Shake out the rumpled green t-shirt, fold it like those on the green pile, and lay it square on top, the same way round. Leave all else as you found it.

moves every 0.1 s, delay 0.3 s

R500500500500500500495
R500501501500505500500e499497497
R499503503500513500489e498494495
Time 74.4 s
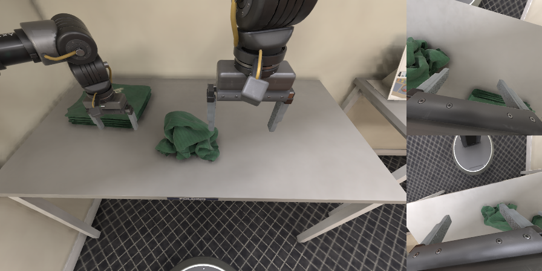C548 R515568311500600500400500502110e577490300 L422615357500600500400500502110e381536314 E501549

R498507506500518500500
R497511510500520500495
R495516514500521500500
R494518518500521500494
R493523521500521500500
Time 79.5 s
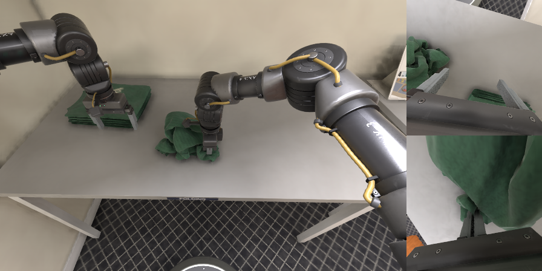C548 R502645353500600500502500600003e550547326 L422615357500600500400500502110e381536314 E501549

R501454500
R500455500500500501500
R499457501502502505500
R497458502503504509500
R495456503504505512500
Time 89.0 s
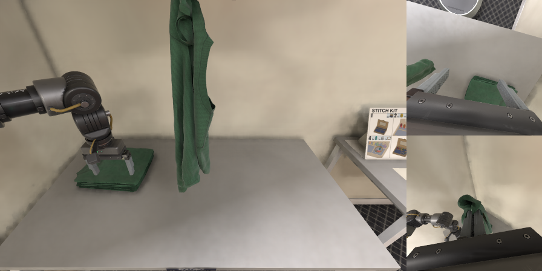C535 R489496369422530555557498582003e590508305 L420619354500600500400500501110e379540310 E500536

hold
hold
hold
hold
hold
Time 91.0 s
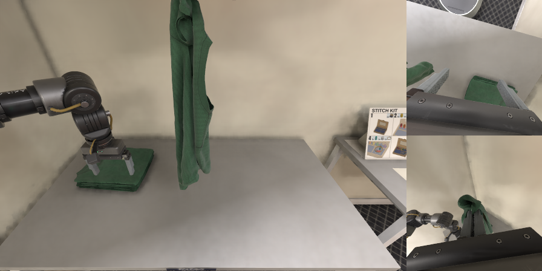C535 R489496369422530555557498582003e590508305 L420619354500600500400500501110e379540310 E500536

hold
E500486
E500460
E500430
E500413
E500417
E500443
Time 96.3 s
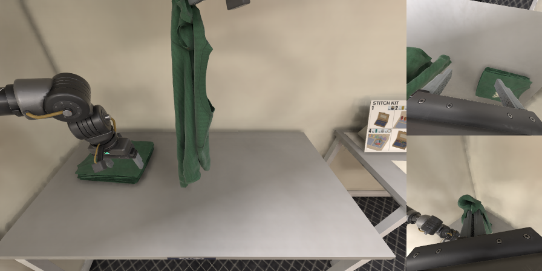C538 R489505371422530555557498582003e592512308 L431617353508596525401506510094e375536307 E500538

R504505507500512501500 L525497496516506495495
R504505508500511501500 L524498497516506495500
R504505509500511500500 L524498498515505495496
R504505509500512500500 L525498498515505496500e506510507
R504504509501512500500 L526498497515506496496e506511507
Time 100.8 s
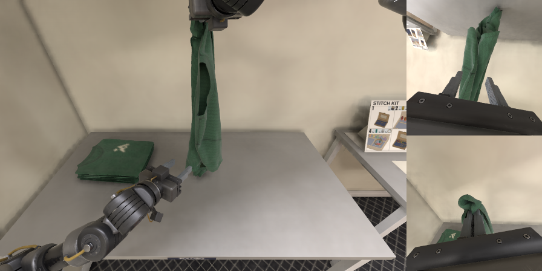C538 R496514384476529593597500525003e572503307 L480609349543525587410500544052e403638276 E500538

L515495534500489501500
L511499530
L507502527
L505502526
L506503522
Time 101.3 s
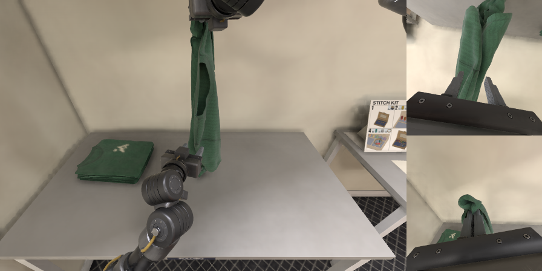C538 R496513384476529593597501525003e571503307 L489605365526526593404500527048e444642277 E500538

L506503517
L505502510
hold
hold
L499499499500500500460
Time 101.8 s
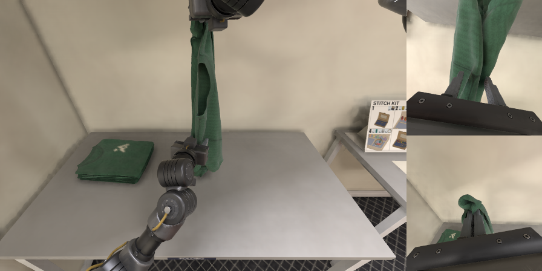C538 R496514384476529593597500525003e572503307 L492606376525526593404500526048e443640280 E500538

L499500499500500500460
L500500500500500500460
L500500500500500500471
hold
hold
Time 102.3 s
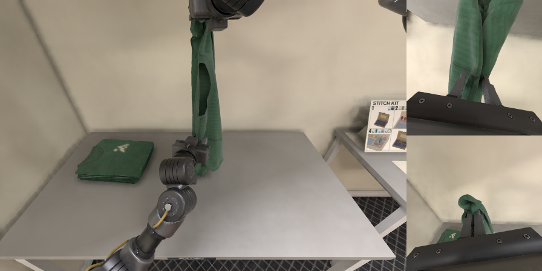C538 R496513384476529593597500525003e572503307 L493606377526526593404500526029e444640280 E500538

hold
hold
hold
hold
hold
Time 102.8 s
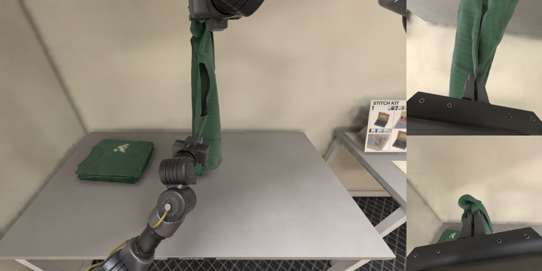C538 R496514384476529593597500525003e572503307 L493606377525526593404500526003e443640280 E500538

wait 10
L500499500
Le498501504
Re499502496 Le499503506
Re498504495 Le502506508
R500498500e497507495 Le504507510
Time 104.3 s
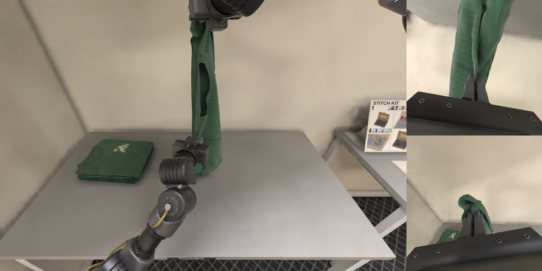C538 R496513384476529593597500525003e572503307 L493606377525526593404500526003e443639281 E500538

Re496509494 Le505508513
Re495510493 Le505508516
Re495512493 L500498500e505507518
Re494513493 Le504506520
Re494513492 Le503504522
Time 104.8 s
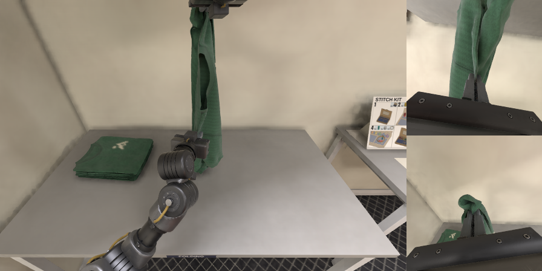C538 R496506384476529593597500525003e570499305 L493599377526526593404500527003e445636286 E500538

Re493513492 Le502502523
R500499499e493512493 L500500500e501500524
Re493511494 Le500497522
Re494509494 Le499496520
Re495507495 Le499495517
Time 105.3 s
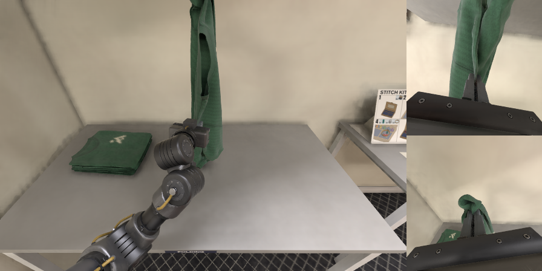C538 R496495384476529593597500525003e567494301 L493588376526525593404500527003e446627296 E500538

Le499495513
R500500499 L500500500
hold
hold
R500500500
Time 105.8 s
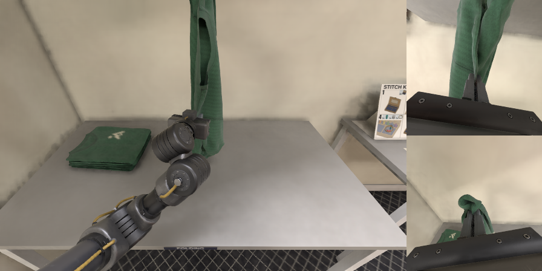C538 R496489384476529593597500525003e565492299 L493582377526526593404500526003e446620303 E500538

hold
hold
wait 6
R506500499499501503500 L493499500500501503500
R512500500497503506500 L487498500501502507500e481491512
R518501500497504509500 L482496501502502510500e465483520
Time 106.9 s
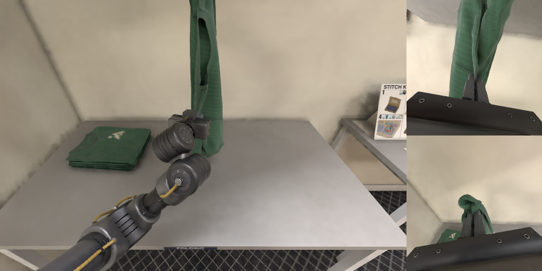C538 R496490384476529593597500525003e565492299 L493582377525526593404500526003e446620303 E500538

R519502500497505511500 L481496503502502512500e458478521
R520502500497506512500e516501499 L480493504502502512500e458477518
R521502500496506513500e516498496 L480490503502502513500e464483511
R522501499496506513500e517498495 L478487502502503514500e470488506
R523501499496506514500e518499495 L477485501502503515500e476494502
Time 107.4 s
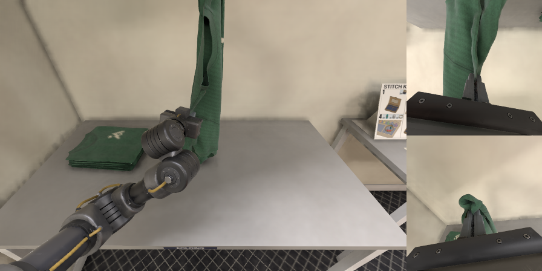C538 R504490384478530593597517518003e571493299 L485580378524527593406483529003e430611311 E500538

R524503499496507515500e518499494 L478482501503503515500e480496501
R525503500496507515500e519501496 L477480502503503515500e484495501
R524503500496507515500e518503498 L478476502503503516500e490492503
R523503500496507516500e517502497 L479474502503503517500e493489505
R523503500496508517500e516500494 L479471502503503517500e492483508
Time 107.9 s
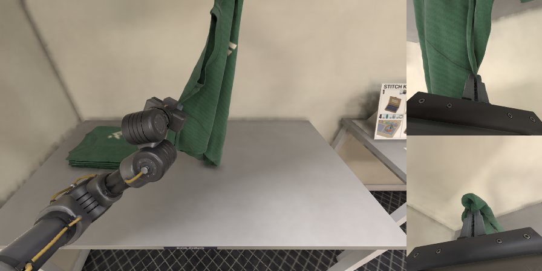C538 R516491384480531593591541506003e580493297 L474572379521529593414459532003e418607314 E500538

R521503500496508516500e515501495 L479470501503503517500
R520503500496508516500e513500495 L480467501502503517500
R519503500496508516500e513499493 L480464502502503517500
R518503500497508517500e512500494 L482461503502504517500
R517503499497508517500e511503497 L484460503502504517500
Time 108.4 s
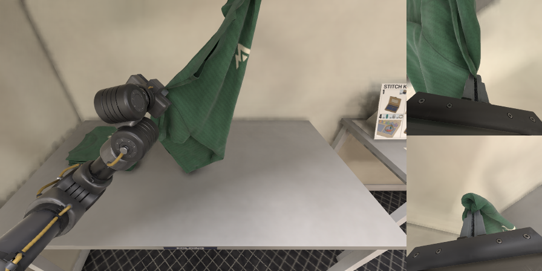C538 R526493384484532593576564491003e588494295 L463558380518530594432435534003e414599317 E500538

R516503499497508516500e510502497 L487458503502503517500
R515504499497508516500e509499494 L488457503502503516500
R513503499497508516500e508499495 L489457502502503516500
R511504500497507516500e506502498 L490457502502503516500
R509504500497507515500 L492457502502503516500
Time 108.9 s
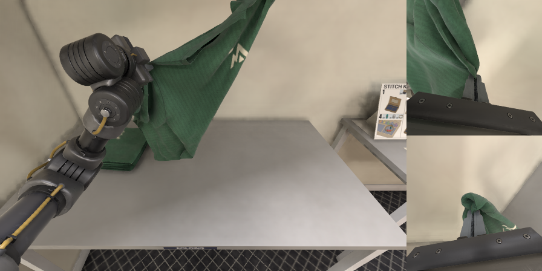C538 R535495384487533594553582479003e593494292 L456538382515532594456418535003e416584323 E500538

R509504501497507514500e504501498 L494458502501504515500
R507503500498507514500e503497496 L495459502501503514500
R505502500498507513500e502497496 L496459501501503513500
R504502499498506512500e501500499 L496461501502503512500
R503502499498506512500e500501500 L497463502502503512500
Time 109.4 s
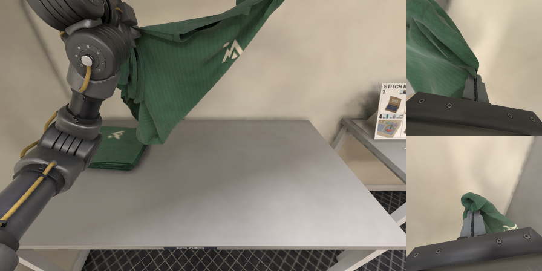C538 R539497384490534593527591470003e595494291 L452517383512534593481408536003e421567326 E500538

R502503500499505511500e500498498 L497467503501502511500
R501502501499505509500e499495495 L498471502501502510500
R501501500499503506500 L498481500
L499492499
hold
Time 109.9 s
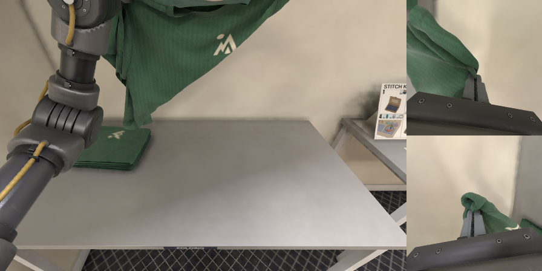C538 R541498384492534594506594466003e595493290 L450500384509535593501406535003e427552327 E500538

L500500500500500501500
R500500500
hold
hold
hold
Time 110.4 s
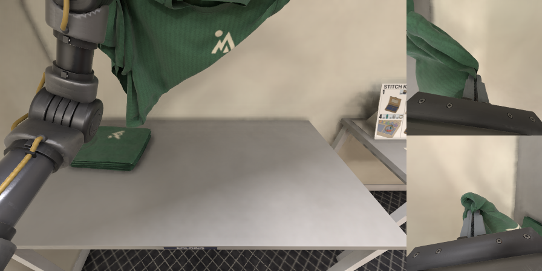C538 R541498384492535593503594465003e595493290 L450498384509534593503406534003e428551327 E500538

R500499499 L499500499
hold
hold
R500500499
hold
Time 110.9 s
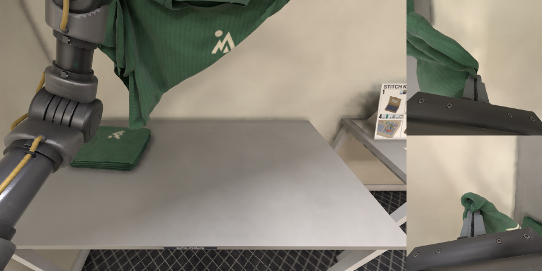C538 R541498384492535593503594465003e595493290 L450498384509534593503406534003e427551327 E500538

hold
hold
E500495
E500477
E500454
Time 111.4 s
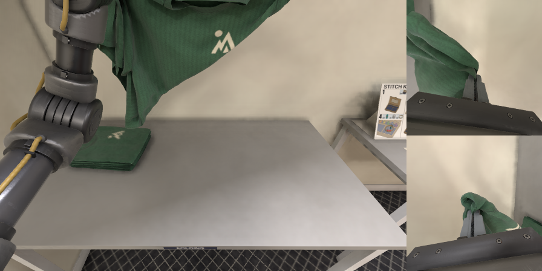C538 R541498384492535593503594465003e595493290 L450498384509534593503406534003e427551327 E500538

E500441
E500450
hold
hold
hold
